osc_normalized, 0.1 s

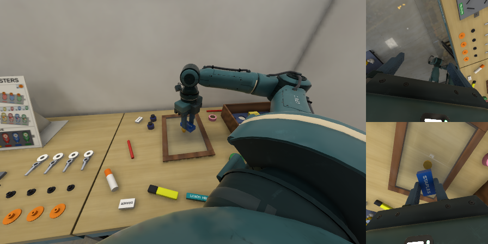R 363 -364 88, 1 0 -100, -2 -100 0, 33. L 425 445 287, 0 0 -100, 22 -98 0, 110. Base. Head -45 39. Camera 90 -60 434, 55 -55 -64, -71 -71 0

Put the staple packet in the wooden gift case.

[-0.089, -0.154, 0.031, -0.001, 0.001, 0.150, 0.54, 0.000, 0.000, 0.000, 0.000, 0.000, 0.000, -1.00, 0.000, 0.000, 0.000, 0.000, 0.000]
